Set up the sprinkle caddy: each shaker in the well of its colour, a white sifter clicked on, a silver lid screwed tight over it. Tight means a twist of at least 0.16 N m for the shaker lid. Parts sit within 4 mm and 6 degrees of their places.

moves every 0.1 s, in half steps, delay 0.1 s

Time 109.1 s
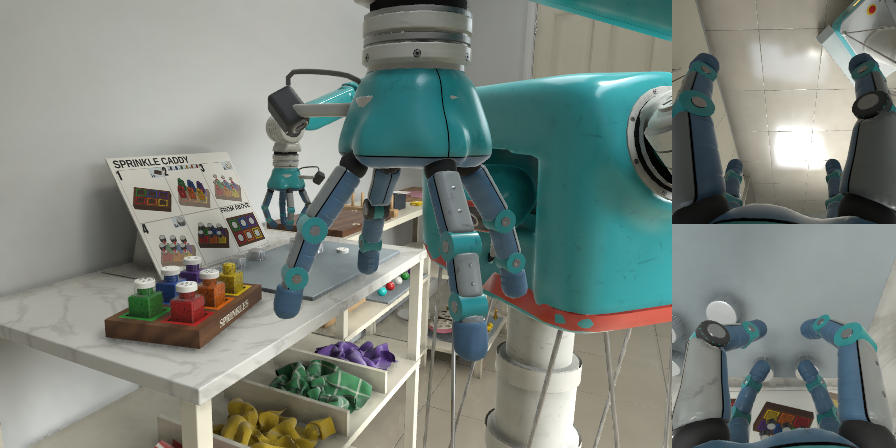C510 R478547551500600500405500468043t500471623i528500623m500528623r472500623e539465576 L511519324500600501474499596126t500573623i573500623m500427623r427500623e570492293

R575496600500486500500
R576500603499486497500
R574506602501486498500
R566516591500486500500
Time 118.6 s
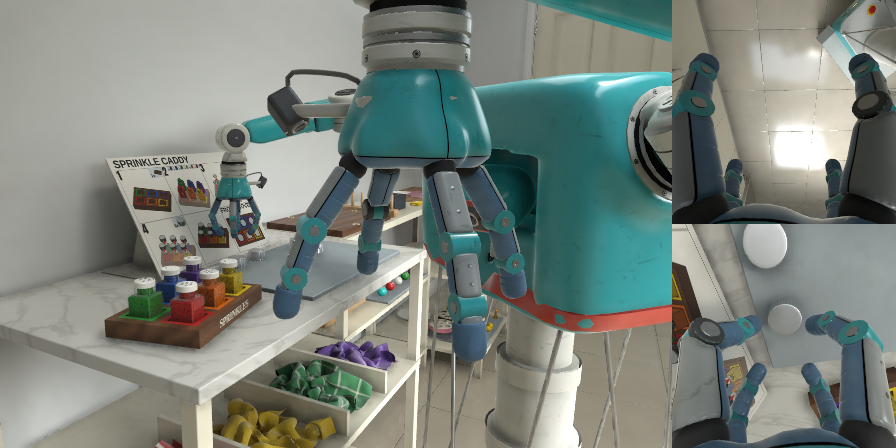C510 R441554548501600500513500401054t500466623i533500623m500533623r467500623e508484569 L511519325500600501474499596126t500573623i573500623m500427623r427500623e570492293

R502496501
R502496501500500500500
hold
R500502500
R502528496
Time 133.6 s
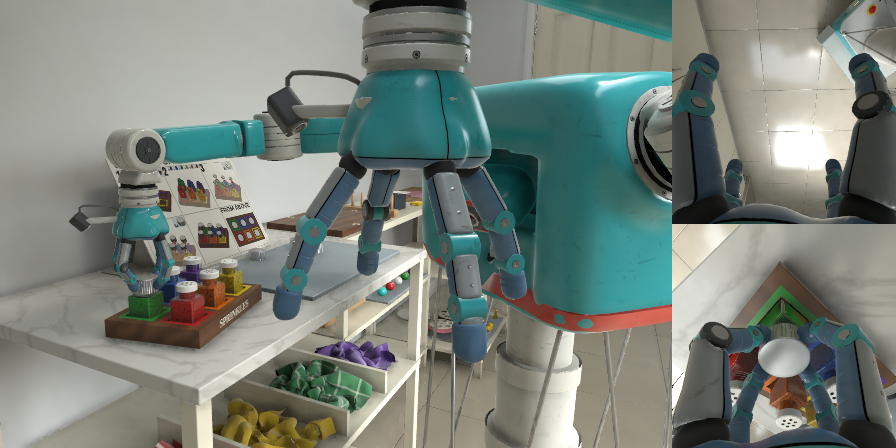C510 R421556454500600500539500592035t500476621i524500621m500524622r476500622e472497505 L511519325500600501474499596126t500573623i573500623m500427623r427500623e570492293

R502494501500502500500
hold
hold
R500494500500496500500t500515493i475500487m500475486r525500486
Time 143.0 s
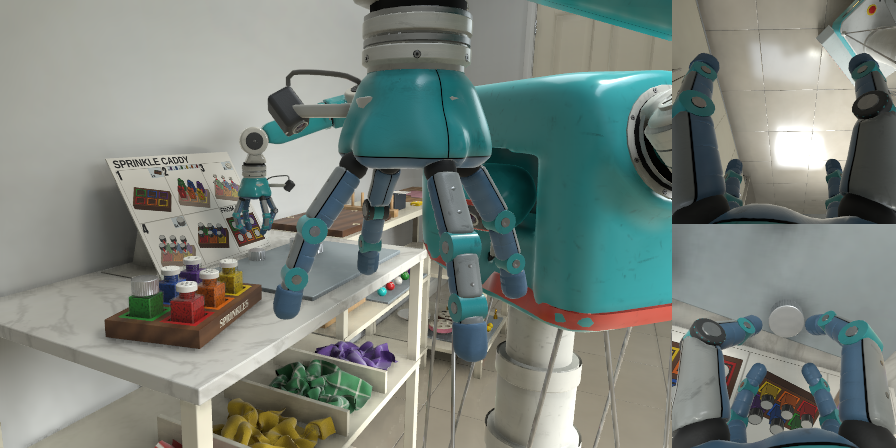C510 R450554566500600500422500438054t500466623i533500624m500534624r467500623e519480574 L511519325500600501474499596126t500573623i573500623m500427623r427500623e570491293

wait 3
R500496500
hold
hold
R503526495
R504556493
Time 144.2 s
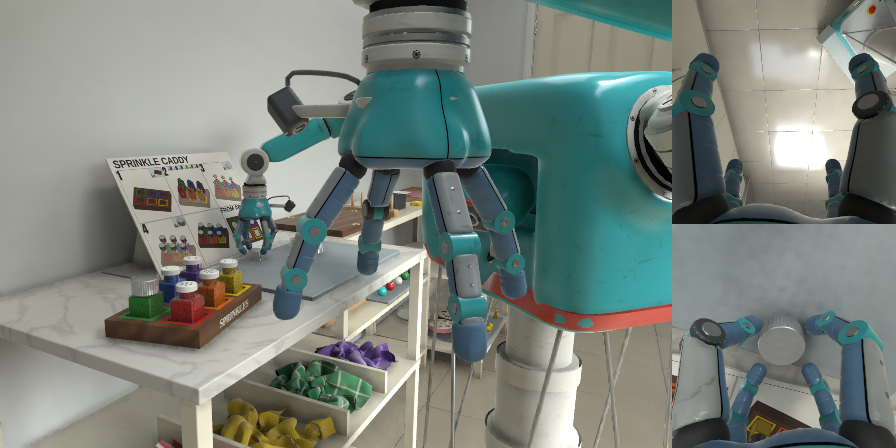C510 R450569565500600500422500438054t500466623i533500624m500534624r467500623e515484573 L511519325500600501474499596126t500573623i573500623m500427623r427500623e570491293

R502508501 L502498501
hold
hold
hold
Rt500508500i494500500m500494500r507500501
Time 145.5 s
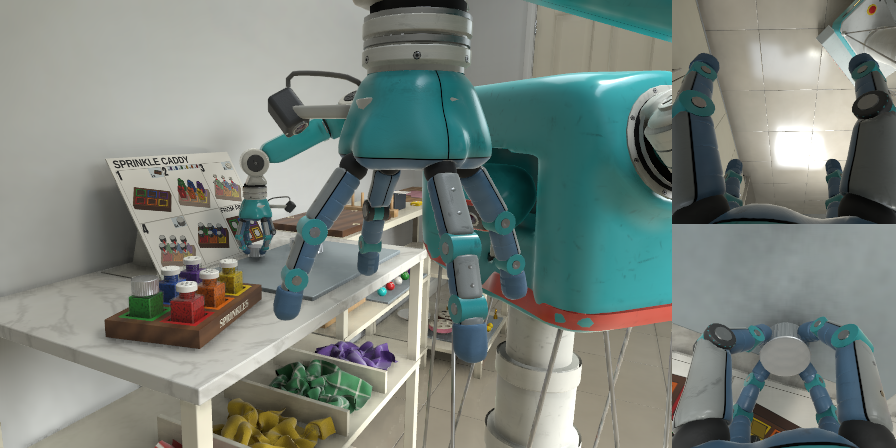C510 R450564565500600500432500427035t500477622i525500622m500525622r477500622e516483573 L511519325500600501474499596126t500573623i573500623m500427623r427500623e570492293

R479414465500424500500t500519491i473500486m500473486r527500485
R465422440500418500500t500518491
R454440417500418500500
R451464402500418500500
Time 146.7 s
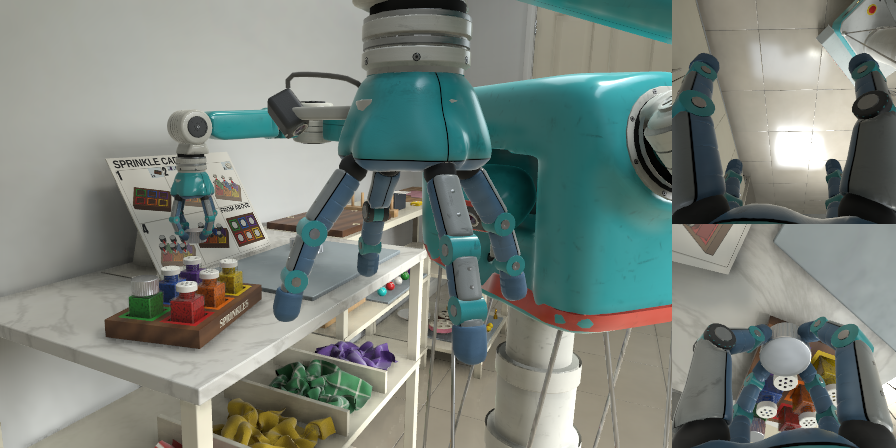C510 R426547500500600500592500461035t500477622i525500622m500525622r477500622e484491546 L511519325500600501474499596126t500573623i573500623m500427623r427500623e570492293

R496496386499418502500
R502496394500420500500
R503496408500422500500
R506496429499432502500i474500487m500474487r526500486
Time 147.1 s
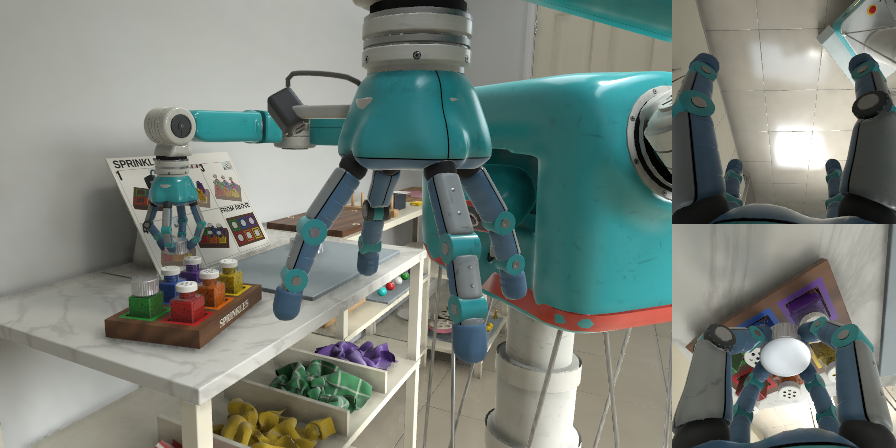C510 R425547479500600500599500513035t500477622i525500622m500525622r477500622e477494530 L511519324500600501474499596126t500573623i573500623m500427623r427500623e570492293

R506496452499448502500
R505496476500472500500
R502496492500490500500
hold
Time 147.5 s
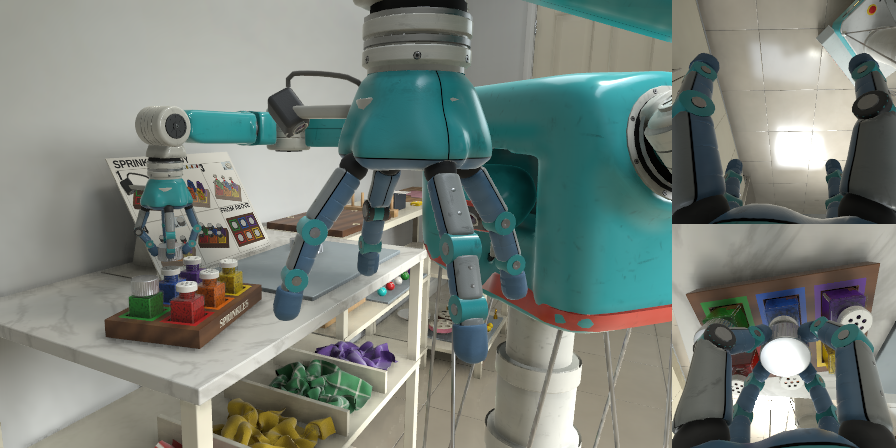C510 R426547473500600500593500537035t500477622i525500622m500525622r477500622e475494525 L511519324500600501474499596126t500573623i573500623m500427623r427500623e570492293

R502496501
hold
R502504501e500496500
R500514500
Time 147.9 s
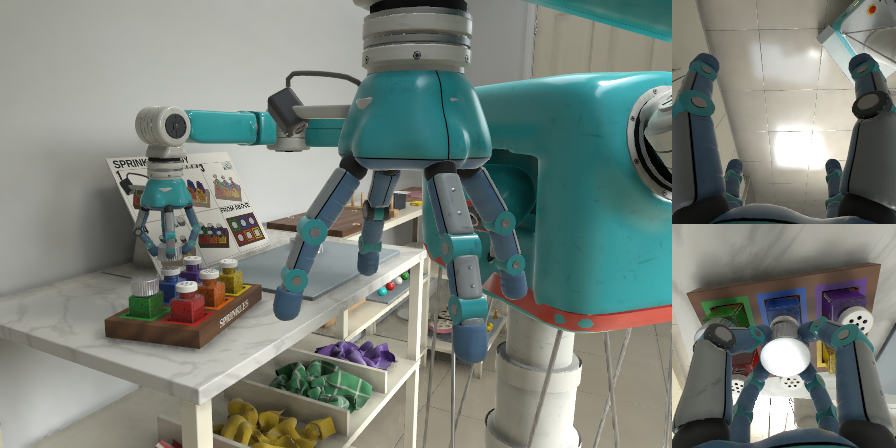C510 R426547473500600500593500537035t500477622i525500622m500525622r477500622e475494525 L511519325500600501474499596126t500573623i573500623m500427623r427500623e570491293

R500516500
R502518501
R502516501
R502516501
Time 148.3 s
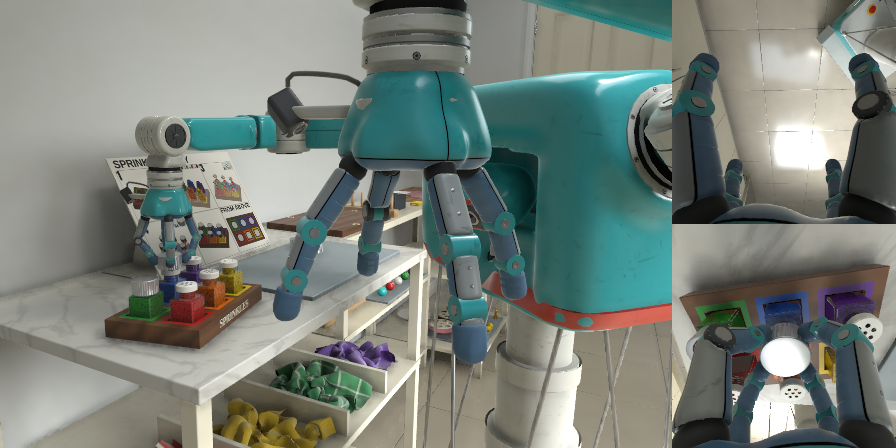C510 R426552473500600500593500537035t500477622i525500622m500525622r477500622e475496525 L511519325500600501474499596126t500573623i573500623m500427623r427500623e570491293

R502512501
R502508501500502500500
R502502501500516500500
R502498501500536500500
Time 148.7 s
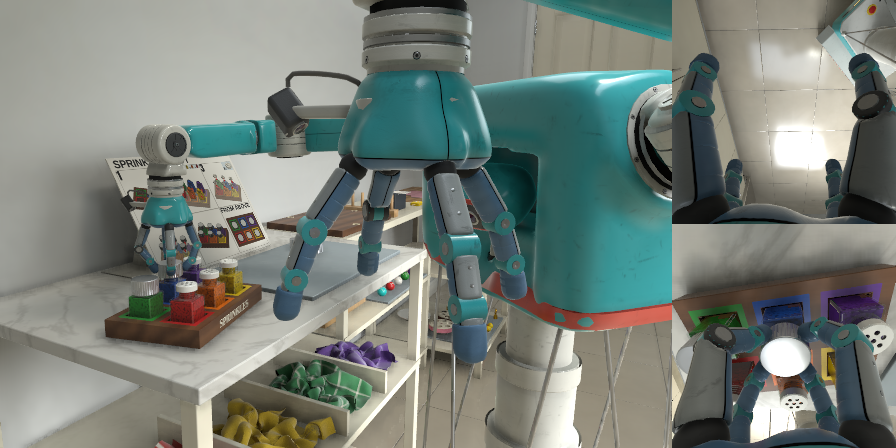C510 R426555473500600500594500533035t500477622i525500622m500525622r477500622e475498525 L511519325500600501474499596126t500573623i573500623m500427623r427500623e570491293

R501496503500568500500
R501496503500596500500
R502496501500606500500e501496503
R502496501500610500500
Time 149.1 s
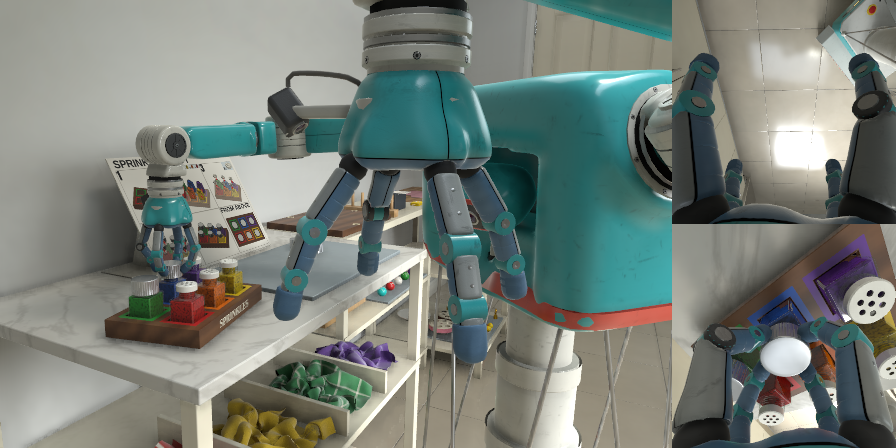C510 R426555473500600500595500470035t500477622i525500622m500525622r477500622e475498525 L511519325500600501474499596126t500573623i573500623m500427623r427500623e570492293

R502496501502610501500
R502496501500612500500
R502496501500612500500
R502496501500612500500e500496500
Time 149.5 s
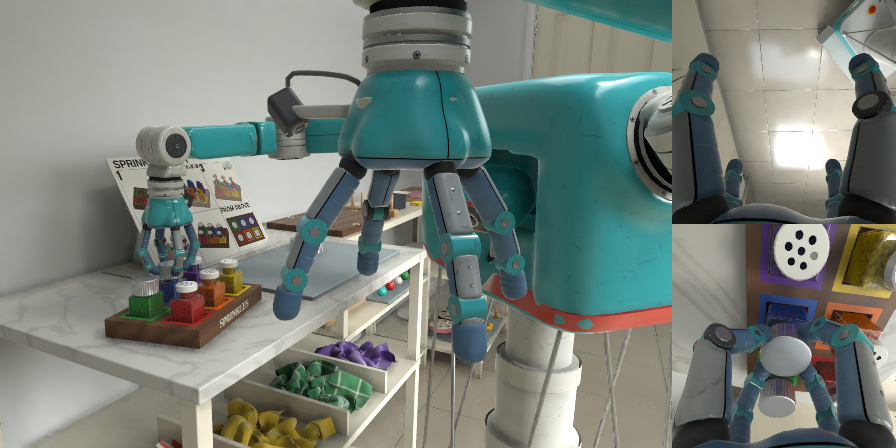C510 R426555473500600500533500405035t500477622i525500622m500525622r477500622e475499525 L511519325500600501474499596126t500573623i573500623m500427623r427500623e570492293

R502496501500612500500
R502496501500610500500
R500496500500610500500
R500496500499610502500
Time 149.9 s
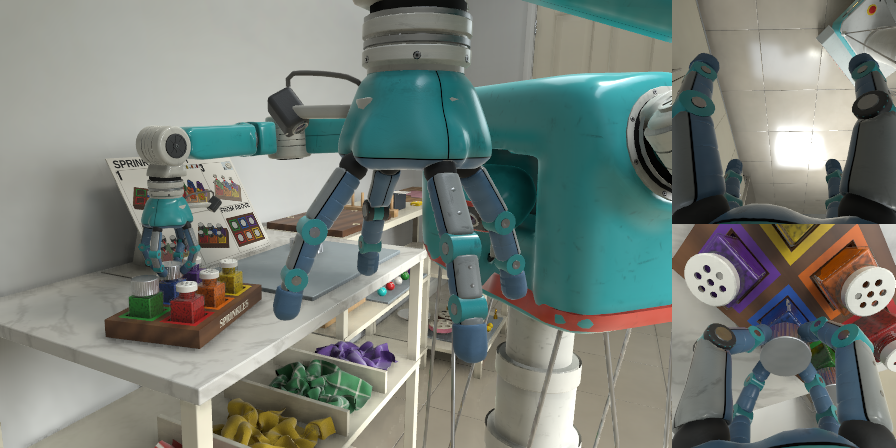C510 R426555473500600500462500408035t500477622i525500622m500525622r477500622e475499525 L511519325500600501474499596126t500573623i573500623m500427623r427500623e570492293

R500496500499610502500e501498503
R500496500500610500500
R500496500500612500500
R500496500499610502500
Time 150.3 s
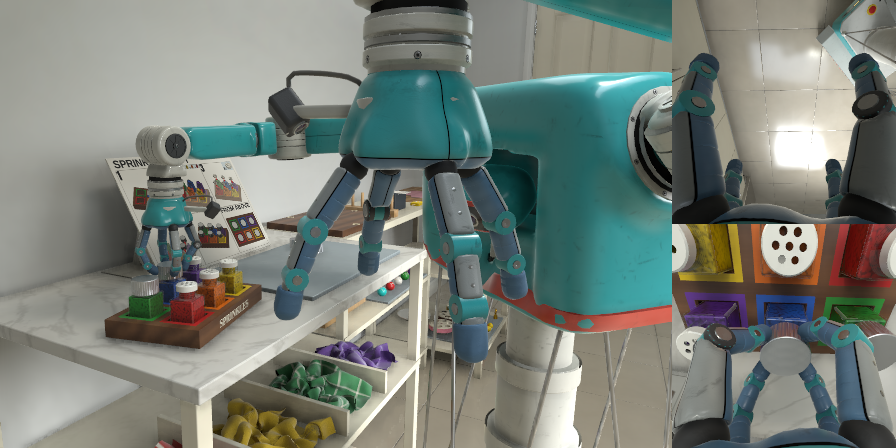C510 R426555473501600500406501466035t500477622i525500622m500525622r477500622e475499525 L511519324500600501474499596126t500573623i573500623m500427623r427500623e570492293

R502496501499612502500
R500496500500610500500e502500501
R500496500500610500500
R500496500501612503500
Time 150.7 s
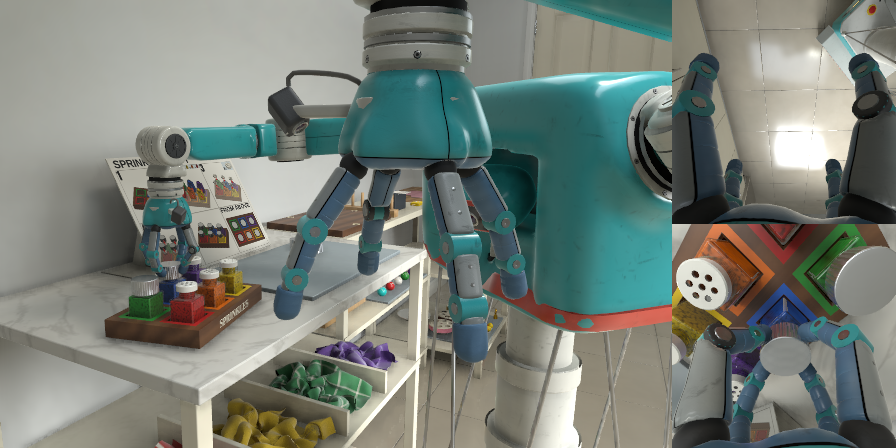C510 R426555473501600500417501555035t500477622i525500622m500525622r477500622e475500525 L511519324500600501474499596126t500573623i573500623m500427623r427500623e570491293

R502496501501612503500e501500503
R500496500499612502500
R500496500500610500500
R502496501500608500500e500500500
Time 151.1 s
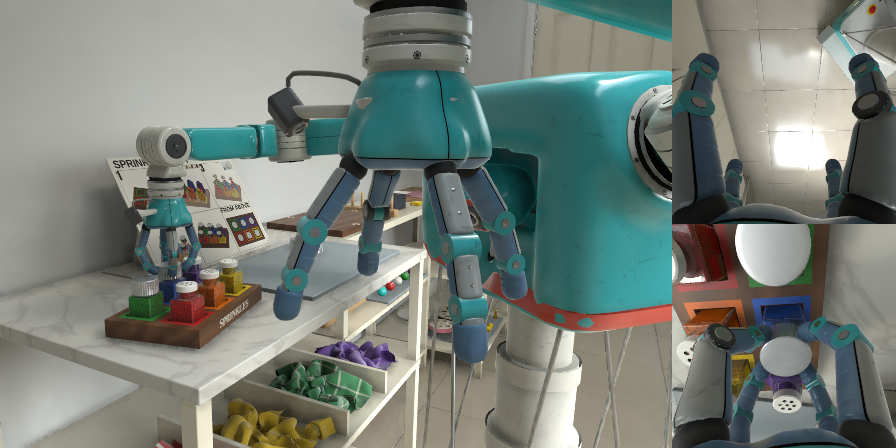C510 R426555473501600500484500599035t500477622i525500622m500525622r477500622e475500525 L511519325500600501474499596126t500573623i573500623m500427623r427500623e570492293

R502496501502602501500
R501496503501586503500
R501496503501552503500
R501496503500520500500
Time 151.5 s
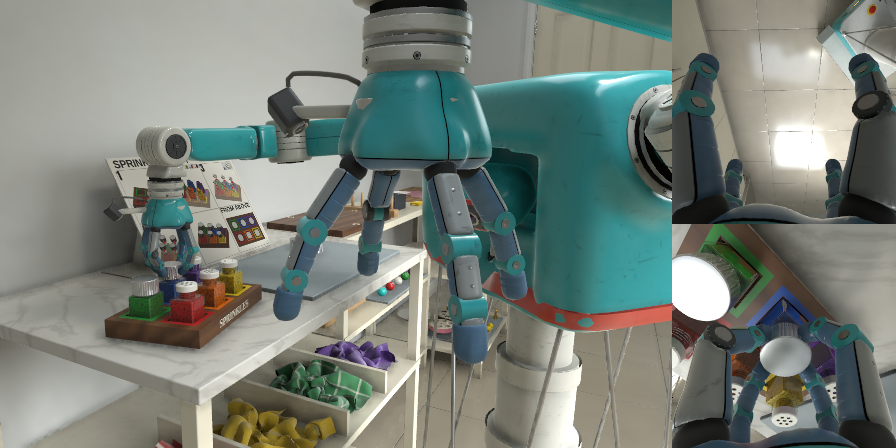C510 R426555473500600500534500594035t500477622i525500622m500525622r477500622e476501525 L511519325500600501474499596126t500573623i573500623m500427623r427500623e570491293

R500496500
hold
Rt500514493i480500491m500479490r521500490
R502496501501496503500t500505498i493500498m500493498r508500498
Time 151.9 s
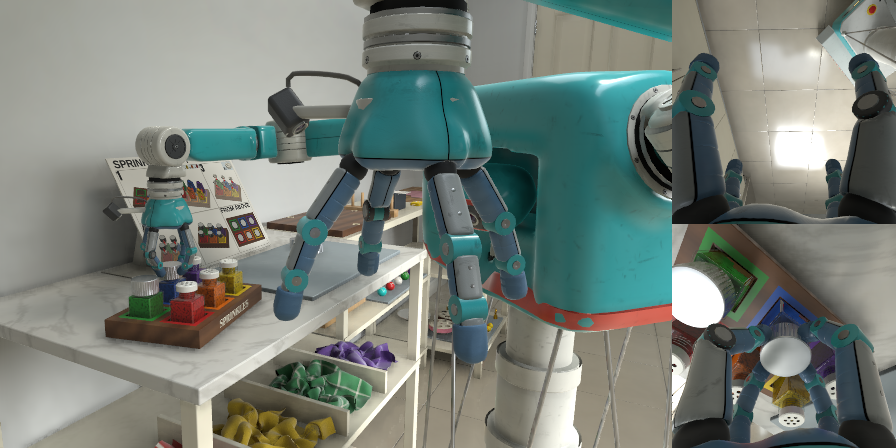C510 R426555473501600500535500594035t500477622i525500622m500525622r477500622e475501525 L511519325500600501474499596126t500573623i573500623m500427623r427500623e570491293

R502494501501492503500t500499500i501500500m500501500r499500500
R502494501500476500500t500498500i502500500m500502500r498500500
R502494501500454500500t500497500i503500500m500503500r497500500
R502496501500428500500t500496500i504500500m500504500r497500500
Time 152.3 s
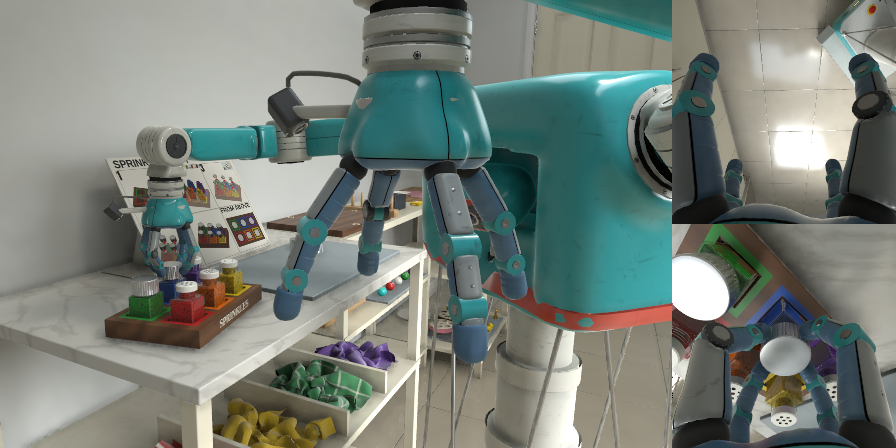C510 R426555473500600500517500599040t500474623i527500623m500528623r474500623e476501525 L511519325500600501474499596126t500573623i573500623m500427623r427500623e570491293

R502496501500408500500t500493500i506500500m500506500r492500500e498492499
R502496501500400500500
R500496500500398500500r495500500
R500496500500398500500
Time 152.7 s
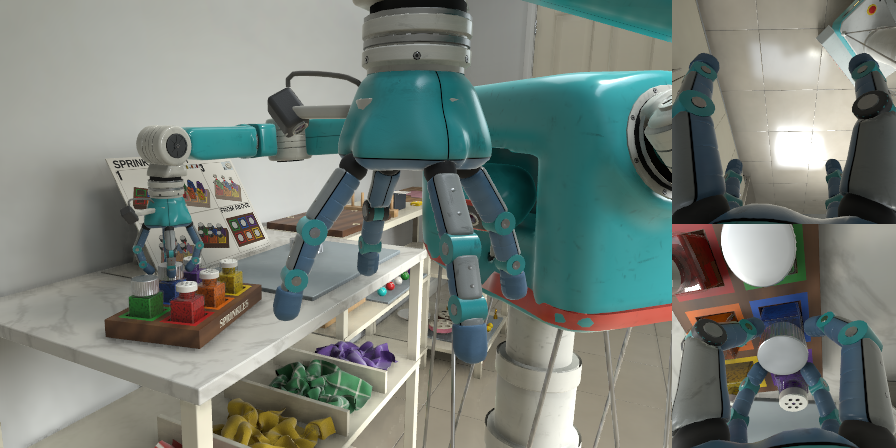C510 R426555473500600500448500585052t500468623i533500623m500533623r467500623e475500525 L511519325500600501474499596126t500573623i573500623m500427623r427500623e570491293

R502496501500398500500t500499500
R502496501500398500500
R502496501500398500500e498492499
R503496499500398500500
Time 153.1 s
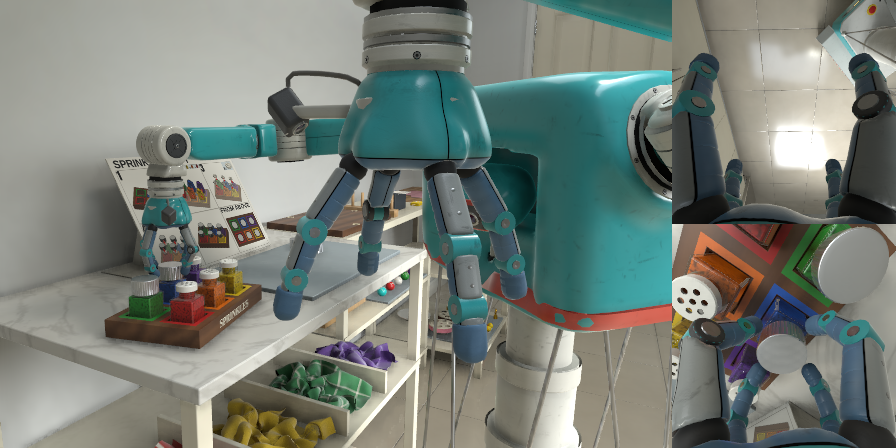C510 R426555473500600500403500526053t500467623i533500623m500533623r467500623e475499525 L511519325500600501474499596126t500573623i573500623m500427623r427500623e570492293

R503496499500396500500
R502496501500398500500
R501496503500398500500
R502496501500398500500
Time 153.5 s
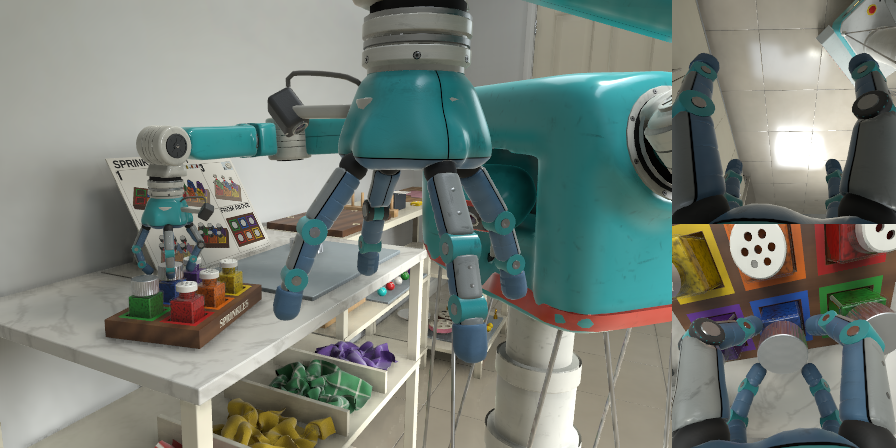C510 R426555473500600500418500443053t500467623i533500623m500533623r467500623e475499525 L511519325500600501474499596126t500573623i573500623m500427623r427500623e570492293

R502496501502398501500e497492496
R502496501502398501500
R502496501500398500500
R502498501500398500500
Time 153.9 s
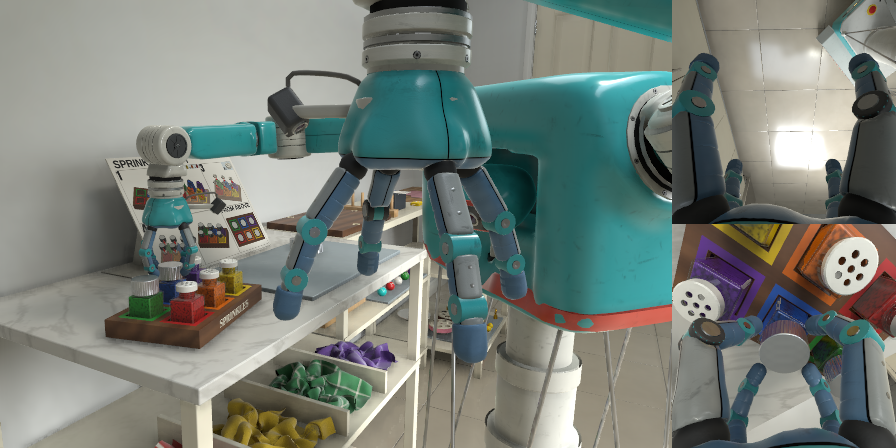C510 R426555473500600500481500402053t500467623i533500623m500533623r467500623e475498525 L511519325500600501474499596126t500573623i573500623m500427623r427500623e570492293

R500496500500398500500
R503496499500398500500
R502496501500406500500
R502496501500440500500e497492496
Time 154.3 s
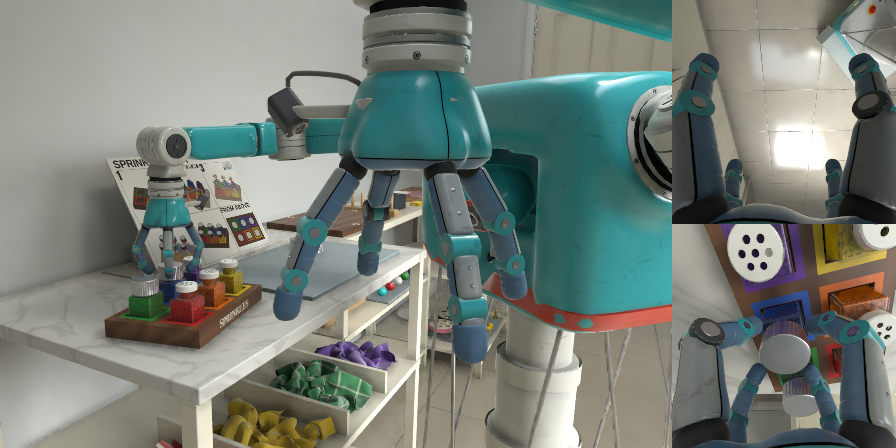C510 R426555473500600500544500410053t500467623i533500623m500533623r467500623e475499525 L511519325500600501474499596126t500573623i573500623m500427623r427500623e570492293

R502496501500478500500
hold
hold
Rt500503500i496500500m500497500r504500500
R500498500t500510500i490500500m500490500r510500500
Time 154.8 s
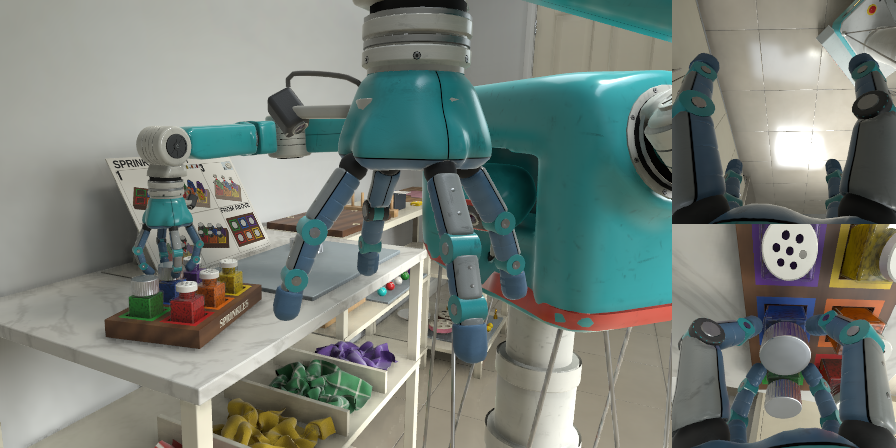C510 R426555473500600500553500415053t500467623i533500623m500533623r467500623e475498525 L511519325500600501474499596126t500573623i573500623m500427623r427500623e570491293

R502498501500504500500t500506499i490500498m500491498r510500498
R502498501500508500500t500501500i498500500m500498500r502500500
R502496501500520500500t500502500i499500500m500499500r502500500
R502494501500536500500t500511497i484500495m500485495r515500495
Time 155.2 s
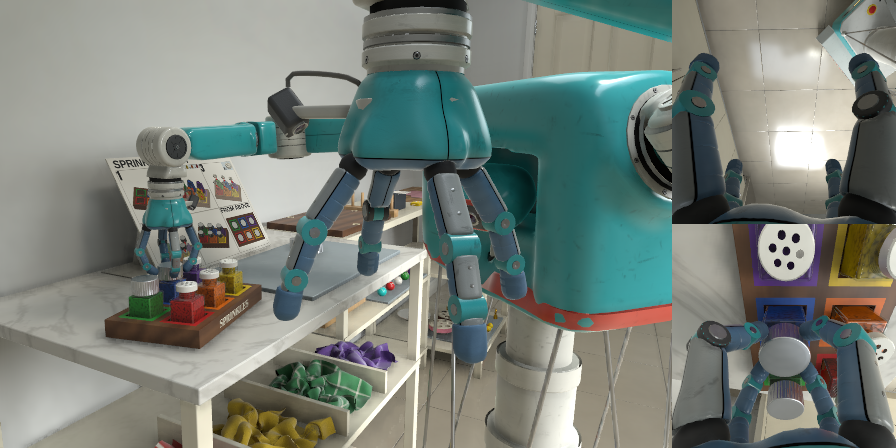C510 R426555473500600500546500411042t500472622i527500623m500528623r473500623e475498525 L511519325500600501474499596126t500573623i573500623m500427623r427500623e570491293

R502496501500568500500t500521491i471500485m500471486r529500485
R500496500500596500500t500524487i464500478m500465479r535500478
R500496500500608500500i466500478
R502496501500610500500i466500479e501498503
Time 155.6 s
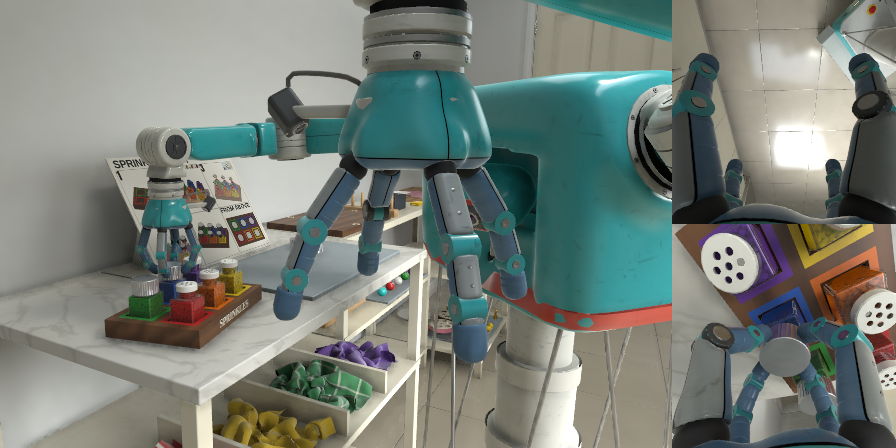C510 R426555473500600500474500404034t500477622i524500622m500525622r476500622e475499525 L511519325500600501474499596126t500573623i573500623m500427623r427500623e570491293

R503496499502610501500
R500496500502610501500i467500479
R500496500499610502500
R502496501499610502500
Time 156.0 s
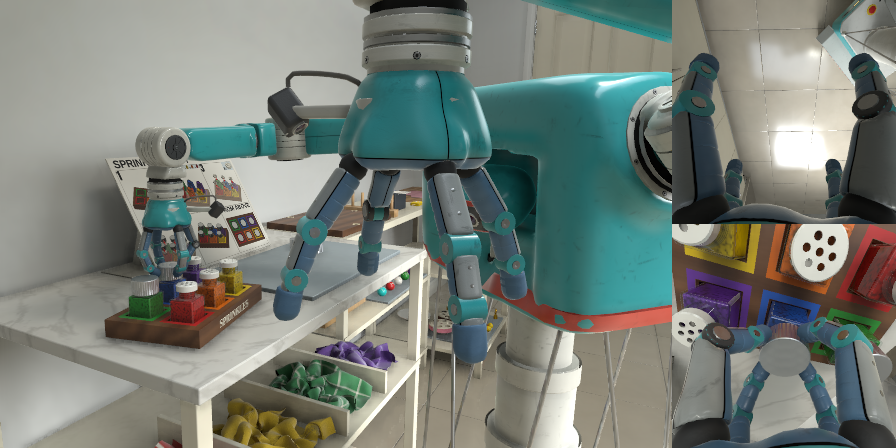C510 R426555473500600500411500454034t500477621i524500622m500525622r476500622e475499525 L511519325500600501474499596126t500573623i573500623m500427623r427500623e570492293

R500496500499612502500e500498500
R500496500499612502500
R500496500499610502500
R500496500500610500500
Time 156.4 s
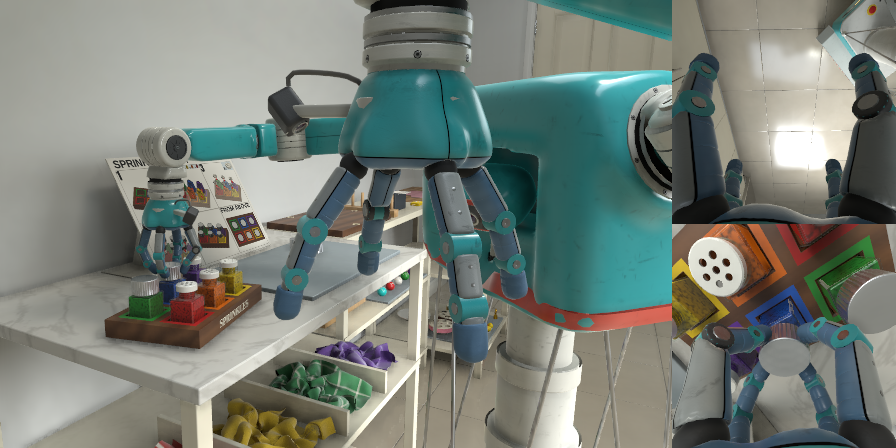C510 R426555473500600500403500524034t500477621i524500622m500525622r476500622e475500525 L511519325500600501474499596126t500573623i573500623m500427623r427500623e570491293

R500496500500612500500e500498500
R502496501499612502500
R501496503501610503500
R499496502500610500500
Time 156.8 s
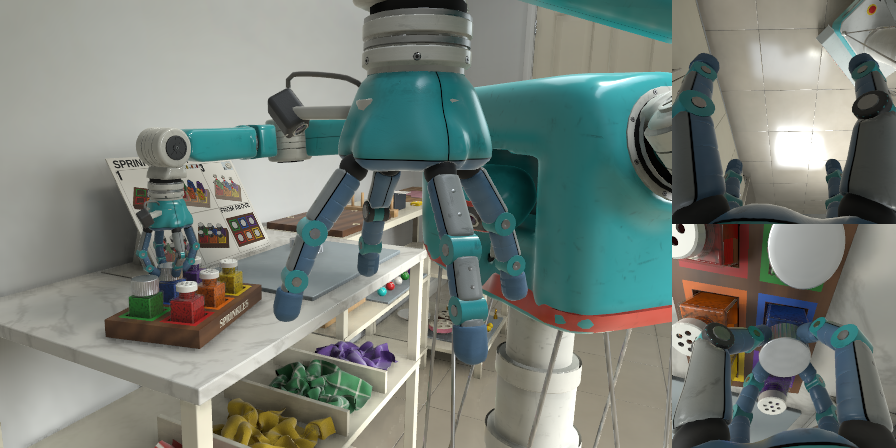C510 R426556473500600500452500588034t500477621i524500622m500525622r476500622e475500525 L511519325500600501474499596126t500573623i573500623m500427623r427500623e570492293

R500496500500612500500e499498497
R502496501501606503500
R502496501501584503500
R502496501499560502500
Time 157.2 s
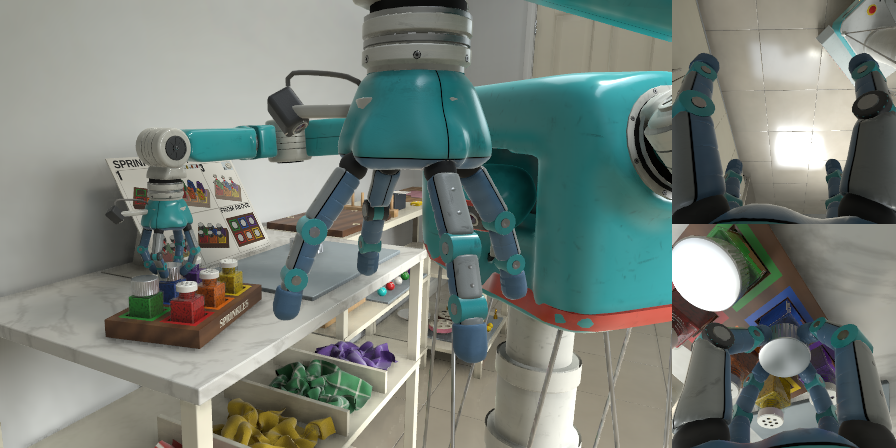C510 R426556473500600500525500597034t500477621i524500622m500525622r476500622e475501525 L511519325500600501474499596126t500573623i573500623m500427623r427500623e570492293

R500496500500530500500
R500494500500510500500
R502494501
hold
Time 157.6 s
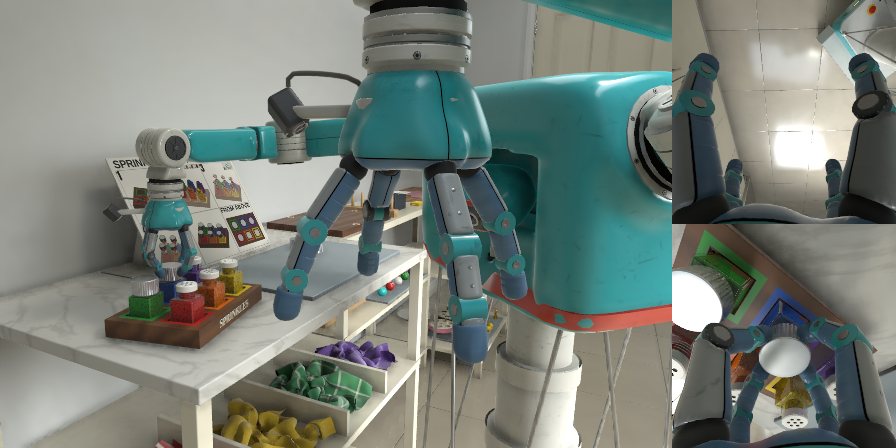C510 R426556473500600500539500592034t500477621i524500622m500525622r476500622e476501525 L511519325500600501474499596126t500573623i573500623m500427623r427500623e570492293

hold
R500496500502496501500t500517492i474500486m500474486r526500486
R500494500502492501500t500506498i490500497m500490497r510500497
R502494501500476500500t500499500i501500500m500501500r499500500
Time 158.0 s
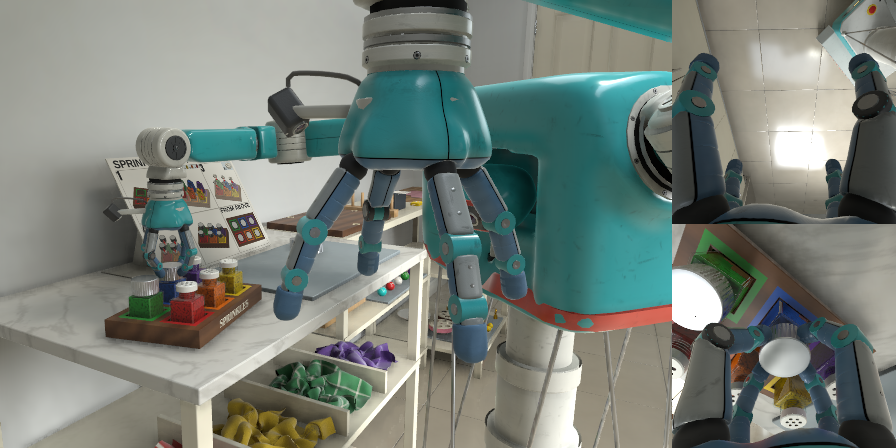C510 R426556473500600500536500593035t500476622i524500622m500525622r476500622e475501525 L511519325500600501474499596126t500573623i573500623m500427623r427500623e570492293

R502494501500454500500t500498500i502500500m500502500r498500500
R502496501500428500500t500497500i503500500m500503500r497500500
R502496501500408500500t500496500i503500500m500503500r497500500
R502496501500400500500t500493500i506500500m500506500r493500500e501494503
